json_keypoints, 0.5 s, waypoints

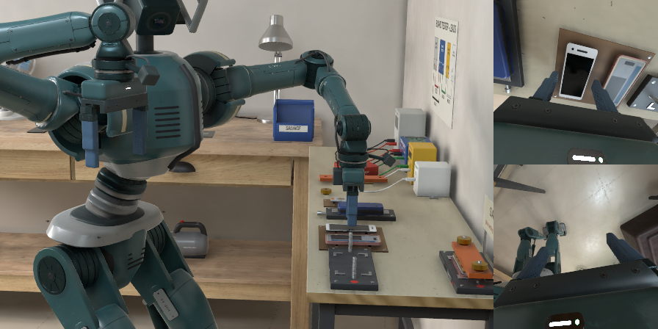R 262 -392 1096, 0 0 -100, 0 -100 0, 110. L 390 300 840, 1 0 -100, 42 -91 0, 64. Base. Camera 1087 -1417 1362, -48 85 -21, 87 50 1
{"right": {"points": [261.6, -392.0, 1215.9, 261.7, -326.9, 1095.9, 261.7, -456.9, 1095.8]}, "left": {"points": [388.9, 299.6, 960.5, 407.4, 261.9, 840.5, 371.8, 337.8, 840.5]}, "base": [0.0, 0.0, 0.000]}

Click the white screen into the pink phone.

{"right": {"points": [261.6, -391.8, 1216.1, 261.7, -326.8, 1096.1, 261.6, -456.8, 1096.1]}, "left": {"points": [388.8, 300.3, 944.1, 407.3, 262.7, 824.1, 371.7, 338.5, 824.1]}, "base": [0.0, 0.1, 0.000]}
